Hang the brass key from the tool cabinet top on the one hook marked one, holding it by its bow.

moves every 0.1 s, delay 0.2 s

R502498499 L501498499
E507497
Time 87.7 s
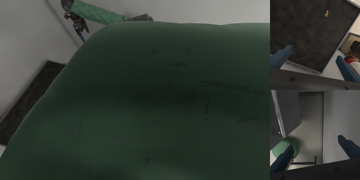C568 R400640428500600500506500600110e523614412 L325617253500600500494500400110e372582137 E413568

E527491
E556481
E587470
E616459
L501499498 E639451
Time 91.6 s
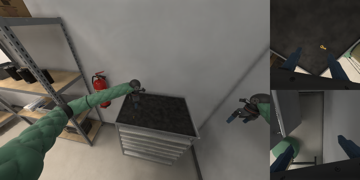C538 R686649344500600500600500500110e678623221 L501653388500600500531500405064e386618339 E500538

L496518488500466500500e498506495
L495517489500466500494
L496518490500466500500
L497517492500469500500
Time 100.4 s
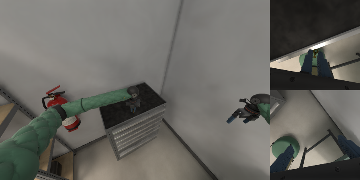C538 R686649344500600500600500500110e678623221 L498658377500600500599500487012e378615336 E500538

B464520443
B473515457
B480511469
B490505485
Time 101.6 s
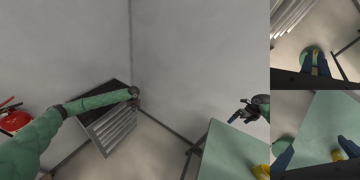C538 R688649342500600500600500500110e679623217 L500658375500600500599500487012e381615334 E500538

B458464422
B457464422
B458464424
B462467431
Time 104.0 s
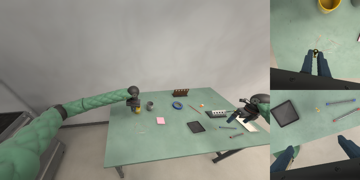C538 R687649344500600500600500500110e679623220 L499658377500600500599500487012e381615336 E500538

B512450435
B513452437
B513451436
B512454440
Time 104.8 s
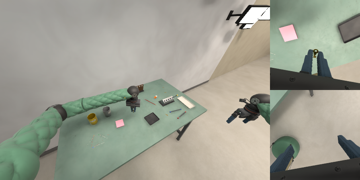C538 R686649344500600500600500500110e678623220 L498658377500600500599500487012e379615336 E500538

B508472462
B507476467
B505481475
B504486482
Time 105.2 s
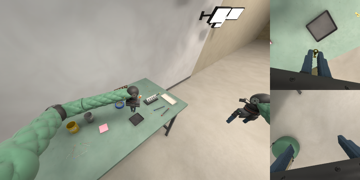C538 R685649344500600500600500500110e677623220 L497658377500600500599500487012e377615336 E500538

B502491489
hold
hold
hold
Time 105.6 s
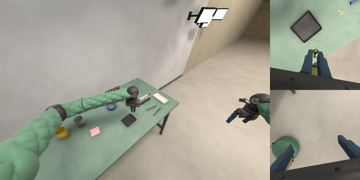C538 R685649344500600500600500500110e677623220 L497658377500600500599500487012e377615336 E500538

hold
hold
hold
hold
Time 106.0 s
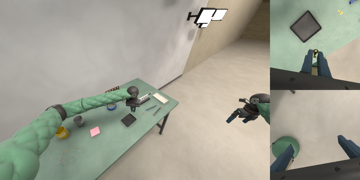C538 R686649344500600500600500500110e679623221 L498658377500600500599500487012e379615336 E500538

hold
hold
L495499503501499501500
L490500508503497502500
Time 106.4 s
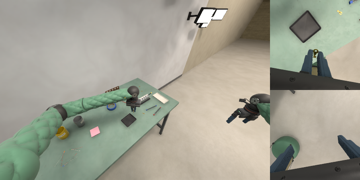C538 R686649344500600500600500500110e678623221 L498658377500600500599500487012e379615336 E500538

L483502517505495503500
L476504525507493505500
L469505534509490506500
L465506539511489507500
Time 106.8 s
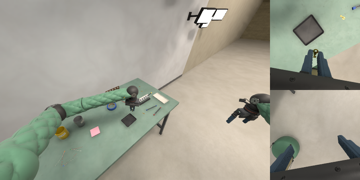C538 R686649344500600500600500500110e678623221 L495659381497600504600503491012e378614336 E500538

L462506541513489507500
L462505541514488507500
L462505541514488506500
L462505541514489506500
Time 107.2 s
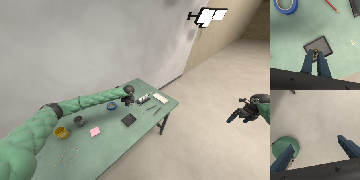C538 R687649344500600500600500500110e678623221 L481662398486597518599513508012e373611335 E500538

L461506542514489506500
L462506541515489505500
L463506540515490504500
L462507541516490504500
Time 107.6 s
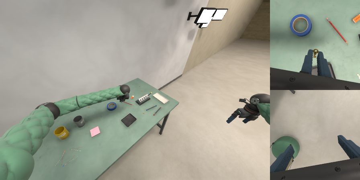C538 R687649344500600500600500500110e678623221 L465665416473590533594518528012e370609334 E500538

L462509541516490504500e504501502
L464510539516491503500
L464511539517491503500e507497507
L464513539517491503500e509484514
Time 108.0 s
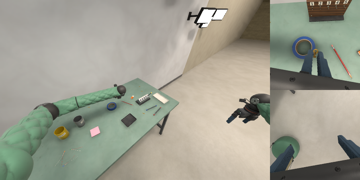C538 R687649344500600500600500500110e678623221 L449669434461580546587516546012e369609333 E500538

L466512538516492502500e511475519
L469511535515493501500e514472521
L473511528511496501500e516476520
L477509524508498501500e517479518
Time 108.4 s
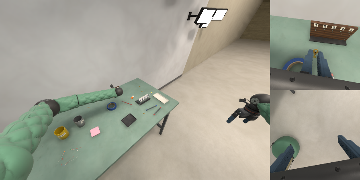C538 R687649344500600500600500500110e679623220 L434675451451565558580507560012e371602337 E500538

R499498498 L482507518e517484516
L485506514501499499500e516489513
L490503509e514495510
L495502505
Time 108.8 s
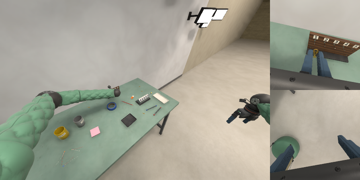C538 R687649344500600500600500500110e678623220 L424679462448557563577500564012e374592343 E500538

L497500502
hold
hold
L499499498
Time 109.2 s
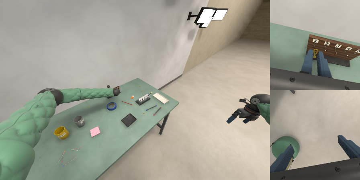C538 R687649344500600500600500500110e678623220 L422681465448557563577500564012e376590345 E500538

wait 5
L500498499
hold
hold
hold
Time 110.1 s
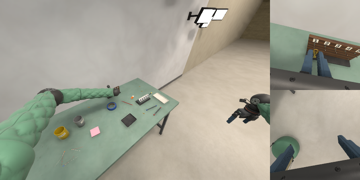C538 R687649344500600500600500500110e678623220 L422681465448557563577500564012e376590345 E500538

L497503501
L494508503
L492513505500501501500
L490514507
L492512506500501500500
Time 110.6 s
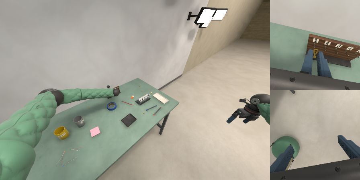C538 R687649344500600500600500500110e678623220 L421683466448558563577500564012e377591345 E500538

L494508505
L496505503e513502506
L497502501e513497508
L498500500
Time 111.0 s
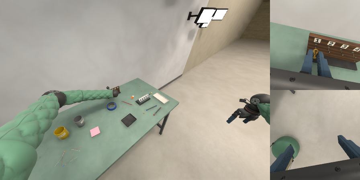C538 R687649344500600500600500500110e678623220 L418689469448557563578500563012e379595345 E500538

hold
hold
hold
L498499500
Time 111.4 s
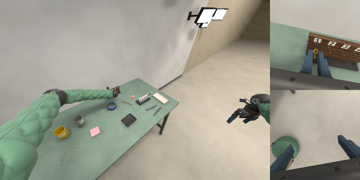C538 R687649344500600500600500500110e678623220 L417689470448557564578500563012e380593347 E500538

L497500501
L497501501
L497501501
L498501501
L498502501
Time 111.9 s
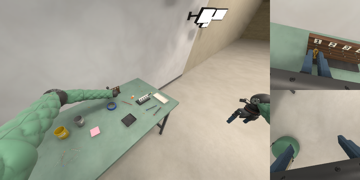C538 R687649344500600500600500500110e678623220 L416690471448557563578500563012e381593347 E500538

L497502501
L497501501
L498501501
L498501501
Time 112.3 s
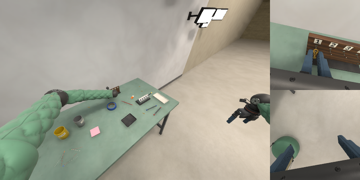C538 R687649344500600500600500500110e678623220 L416691472448557564578500563012e382594347 E500538

L497500501
L497499501
L497499501
hold
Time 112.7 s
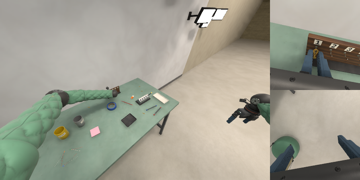C538 R687649344500600500600500500110e678623220 L415692473448557564578500563012e382595347 E500538

L498499500
hold
hold
hold
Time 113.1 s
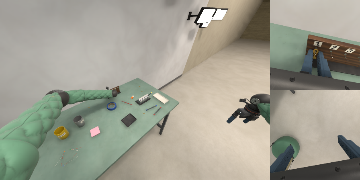C538 R687649344500600500600500500110e678623220 L414692474448557564578500563012e383595347 E500538

L499498498500500500513
hold
hold
L499499499
L500498498
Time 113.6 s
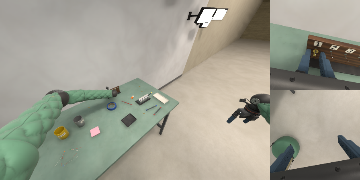C538 R687649344500600500600500500110e678623220 L414692473448557563578500563026e383595347 E500538

L502495496
L505491492
L508486488
L511480483
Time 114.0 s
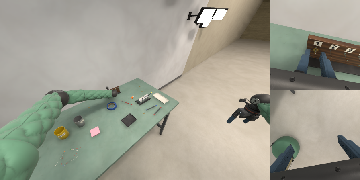C538 R687649344500600500600500500110e678623220 L415692473448557563578500563025e382594347 E500538

L514474479
L516474478e495489500
L516476479e498489502
L512481484e500492502
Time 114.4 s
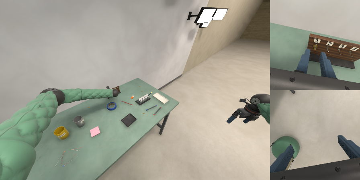C538 R687649344500600500600500500110e678623220 L420684466448557564578500563025e377590345 E500538

L507487489e503496503
L503493493
hold
hold
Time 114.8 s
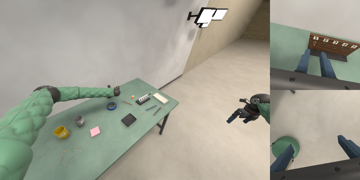C538 R687649344500600500600500500110e678623220 L425676460448557564578500563025e374585345 E500538

hold
hold
hold
hold
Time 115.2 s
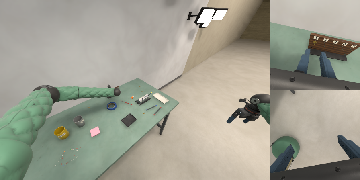C538 R687649344500600500600500500110e678623220 L426676459448557563578500563025e374585345 E500538

hold
hold
hold
hold
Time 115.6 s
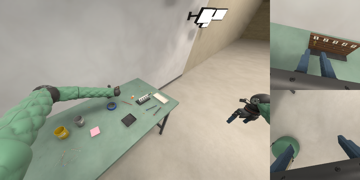C538 R687649344500600500600500500110e678623220 L426676459448557563578500563025e374585345 E500538

done
